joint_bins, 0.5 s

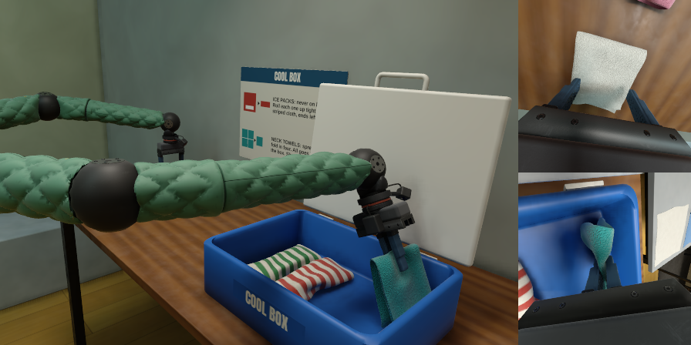R joints 113 78 -115 57 -114 83 -12, 661 -1089 138, -7 -49 -87, -12 -86 50, 8. L joints 96 20 -102 67 99 -82 126, 968 48 59, 0 0 -100, -98 18 0, 84. Torso joints 531. Camera -76 -1317 525, 74 61 -27, 64 -77 3

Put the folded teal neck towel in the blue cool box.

123 132 129 145 126 129 143 13 128 128 128 128 128 128 128 195 128
